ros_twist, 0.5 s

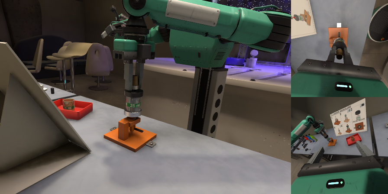R 537 -166 324, 69 63 -36, 57 -77 -28, 110. L 714 261 164, -1 -1 -100, -99 -11 1, 25. Camera 1006 666 275, -62 -74 -28, -78 63 6

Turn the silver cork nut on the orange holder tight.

right_twist: {linear: {x: 0.000, y: 0.000, z: 0.000}, angular: {x: 0.00, y: 0.00, z: 0.00}}
right_gripper: {position: 0.110}
left_twist: {linear: {x: 0.000, y: 0.000, z: 0.000}, angular: {x: -0.03, y: -0.01, z: -1.81}}
left_gripper: {position: 0.015}
